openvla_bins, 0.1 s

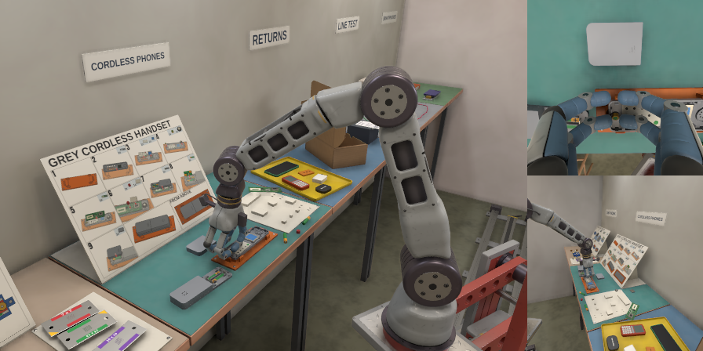R -101 198 1133, -11 88 46, 54 -34 77, 8, tips 18 -12 131, 18 11 130, -18 13 130, -18 -12 130. Base. Camera 1467, 2 -91 -41

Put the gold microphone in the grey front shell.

128 126 127 128 128 128 29 128 128 128 128 128 128 128 128 128 128 128 128 128 128 128
